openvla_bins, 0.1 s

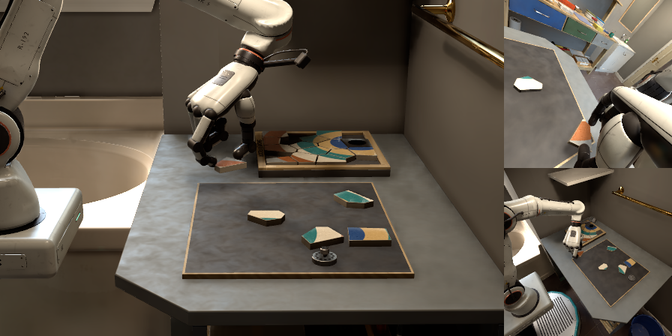R -55 -8 1533, -1 95 32, -77 20 -60, 26, tips 24 33 156, 24 97 157, 9 64 89, -14 61 80, -32 59 73. Base. Camera 535, 0 -95 -32

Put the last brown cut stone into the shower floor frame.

134 125 135 129 97 116 20 128 128 128 128 128 128 128 128 128 128 128 128 128 128 128 128 128 128
